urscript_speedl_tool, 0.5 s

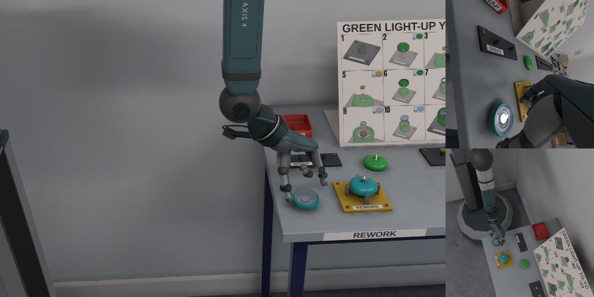R 158 586 777, 23 91 -36, 85 0 53, 51, tips 15 1 124, 15 92 125, 6 44 75. Camera 627, -1 53 85, 100 2 0

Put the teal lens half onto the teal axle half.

speedl(in_tool([0.020, 0.000, 0.040, 0.00, 0.00, 0.00]), a=5)
rq_move(119)
set_thumb([0.000, 0.000, 0.000])
set_index([0.000, 0.000, 0.000])
set_middle([0.000, 0.000, 0.000])
